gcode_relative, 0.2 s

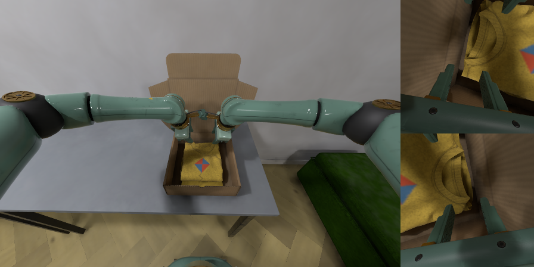R 567 -66 124, 33 20 -92, 94 0 34, 42. L 570 44 131, 34 -21 -92, -94 0 -34, 42. Base. Head 0 45. Camera 154 0 559, 71 0 -71, 0 -100 0

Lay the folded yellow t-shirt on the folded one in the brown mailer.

T1 G91 G1 X-0.9 Y0.2 Z1.1
T2 G91 G1 X0.0 Y0.0 Z1.0
